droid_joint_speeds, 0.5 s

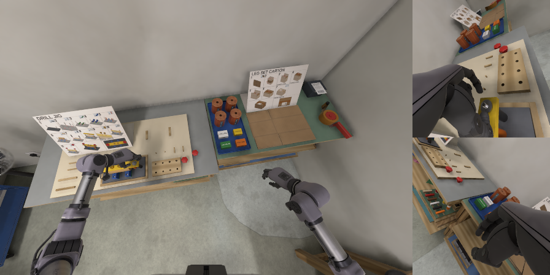R joints -34 41 129 41 -52 -13, 310 -320 188, 0 0 -100, 82 57 0, 22, tips 15 29 124, 22 66 126, 5 65 125, -11 40 66, -27 38 60. L joints -3 40 91 71 -65 -57, 418 420 133, -1 -2 -100, -65 76 -1, 22, tips 16 -21 109, 23 -71 110, 5 -43 74, -11 -40 66, -27 -37 59. Torso joints 638. Base. Head 0 66. Camera 220 0 928, 41 0 -91, 0 -100 0

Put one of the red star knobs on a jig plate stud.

[0.00, 0.00, 0.00, 0.00, 0.00, 0.00, 0.78, 0.000, 0.000, 0.000, 0.000, 0.000, 0.000, 0.000, 0.000, 0.000, 0.000, 0.000, 0.000, 0.000, 0.000, 0.000, -0.03, 0.07, 0.11, 0.03, 0.00, 0.09, 0.78, 0.000, 0.000, 0.000, 0.000, 0.000, 0.000, 0.000, 0.000, 0.000, 0.000, 0.000, 0.000, 0.000, 0.000, 0.000, 0.000, 0.000, 0.000, 0.000, 0.00, 0.00]
